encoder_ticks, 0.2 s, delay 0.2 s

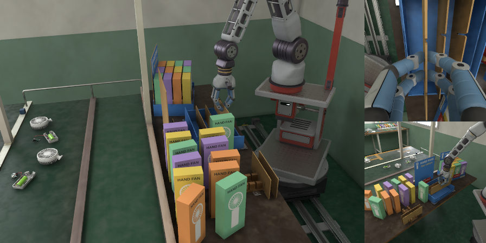R joints 25 20 130 4 25 21, 683 -172 137, 9 -1 -100, 65 -76 6, 0, tips 18 -6 147, 18 7 146, -18 7 146, -18 -7 146. Torso joints 381. Base. Camera 1988 414 834, -75 -46 -47, -50 86 -4
2330,2279,3526,2091,2335,2288,0,18,-6,147,18,7,146,-18,7,146,-18,-7,146,381,0,0,2048

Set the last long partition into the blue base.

2323,2296,3524,2060,2331,2323,1,18,9,139,18,-12,137,-18,-9,138,-18,11,136,381,0,0,2048
